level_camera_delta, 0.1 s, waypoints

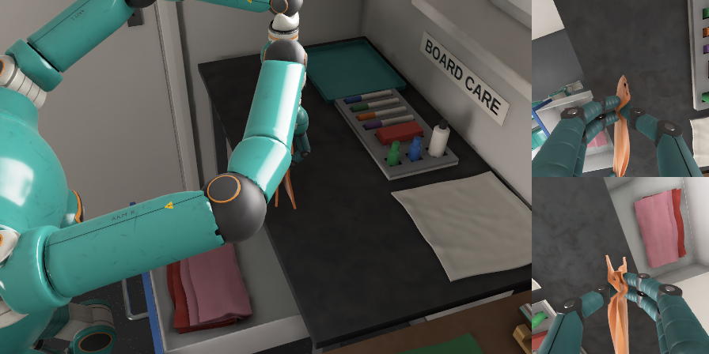R 26 679 765, -1 100 1, -100 -1 2, 3, tips 0 -10 143, 12 10 145, -12 11 145. L 29 658 958, -1 100 -1, 100 1 -3, 0, tips 0 7 143, 12 -8 145, -12 -8 145. Base. Camera 1622, -1 68 73, 100 1 0

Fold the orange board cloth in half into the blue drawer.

R499500499500500500497t500518491i500487494m500486494 L499500499501500502500t500483491i500514494m500512494 B500500500
